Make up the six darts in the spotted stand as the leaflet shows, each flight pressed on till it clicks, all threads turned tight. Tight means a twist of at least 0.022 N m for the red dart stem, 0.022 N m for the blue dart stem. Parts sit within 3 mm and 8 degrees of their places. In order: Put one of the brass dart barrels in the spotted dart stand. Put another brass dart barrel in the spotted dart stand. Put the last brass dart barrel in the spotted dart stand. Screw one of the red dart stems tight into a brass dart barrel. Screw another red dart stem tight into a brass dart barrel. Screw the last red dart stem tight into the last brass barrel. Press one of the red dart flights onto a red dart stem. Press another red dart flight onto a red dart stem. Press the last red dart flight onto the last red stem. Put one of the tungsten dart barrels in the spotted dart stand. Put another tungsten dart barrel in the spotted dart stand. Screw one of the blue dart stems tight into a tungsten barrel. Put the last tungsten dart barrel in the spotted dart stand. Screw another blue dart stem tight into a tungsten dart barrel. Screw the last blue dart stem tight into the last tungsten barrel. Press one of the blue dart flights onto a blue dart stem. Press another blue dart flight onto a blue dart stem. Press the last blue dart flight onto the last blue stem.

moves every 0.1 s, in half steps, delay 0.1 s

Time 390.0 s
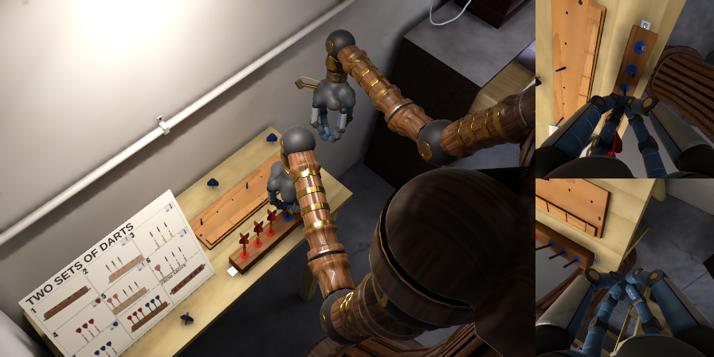C557 R558830504500592461592515535014t500484679i516500679m500517679r484500679e611755441 L526828440500600500599500514000t500508678i510499679m500489679r491499678e550765339

L499506497500596500500t498490494
L498504496500584500500t498490494
L501498496500548500500t498489494i486499492
L501494496500504500500t498489494
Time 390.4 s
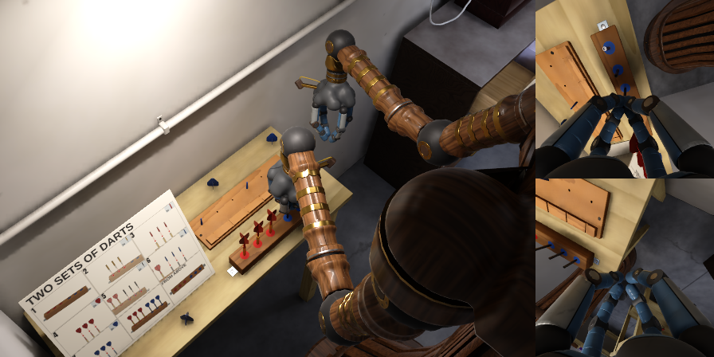C557 R558830504500592461592515535014t500484679i516500679m500517679r484500679e611755441 L526828440500600500591500460000t500508679i510499679m500489679r491499678e549765338

L501494496500456500500t498490494i487499492m501517489r511499493
L501496496501422498500t498492496i490500495m501514492r508499496
L499498497501408498500t498491495i489500494m501516491r510499495
L499498497500406500500t498490494i487499493m501517489r511499493
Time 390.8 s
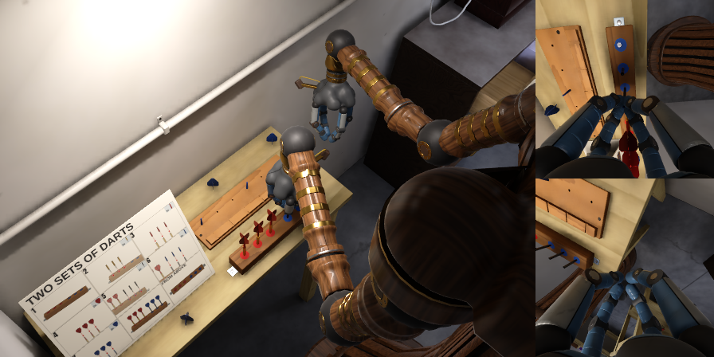C557 R558830504500592461592515535014t500484679i516500679m500517679r484500679e611755441 L526827440500600500600500508000t500508679i510499680m500489679r491499679e549765338

L499500497500420500500t498489493i486499492m501519488r512499492
L499506497500454500500t498489493m501518488
L501510496500498500500t498489494m501518489r512499493
L501506496500546500500t498489494
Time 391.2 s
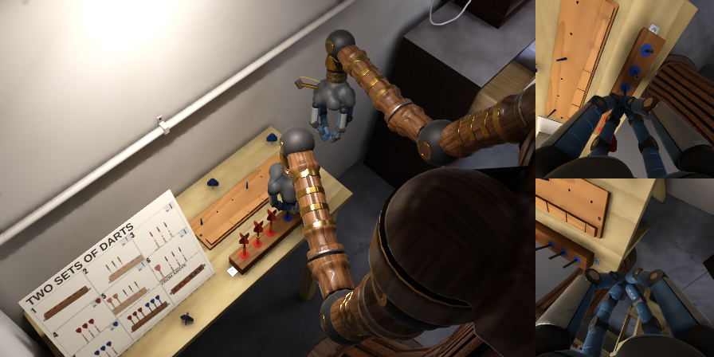C557 R558830504500592461592515535014t500484679i516500679m500517679r484500679e611755441 L526828441500600500591500542000t500508679i510499679m500489679r491499678e550765339

L501506496500580500500t498490494
L501506496500594500500t498489493
L501506496500596500500t498489493
L501506496500584500500t498490494
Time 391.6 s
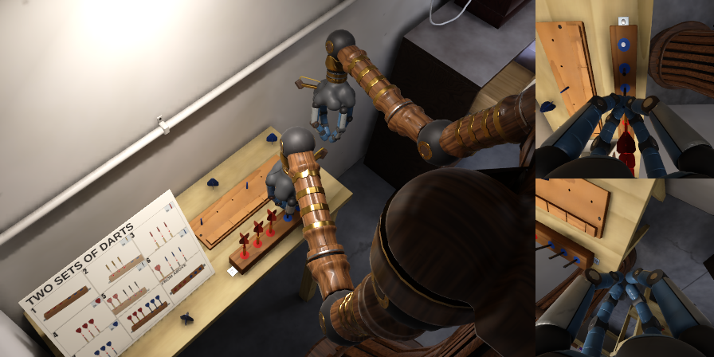C557 R558830504500592461592515535014t500484679i516500679m500517679r484500679e611755441 L527828441500600500598500479000t500507679i510499679m500489679r491499678e549765338

L498506496500548500500t498490494
Lt498490494
L501506496498504499500t498490494
Lt498490494
